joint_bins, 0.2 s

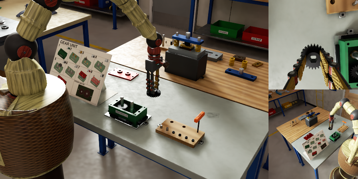R joints 20 35 35 73 0 35 -110, 641 -220 122, 2 -1 -100, -100 -1 -2, 38. Torso joints 418. Base. Camera -575 -1124 981, 66 56 -50, 65 -76 0

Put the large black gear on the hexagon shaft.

131 102 137 154 128 117 121 0 128 128 128 128
